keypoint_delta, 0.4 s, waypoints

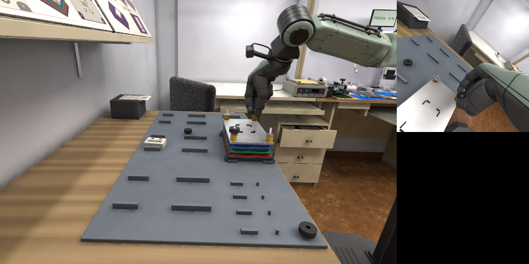R 184 183 689, -1 100 0, -12 0 99, 14, tips 19 40 148, 31 73 149, 8 72 149, -14 52 67. Base. Camera 281, 1 36 93, 100 -3 0

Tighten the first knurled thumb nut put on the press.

R498500501500500494505500503t499498500i500501500m500501500r500500500 B500500500
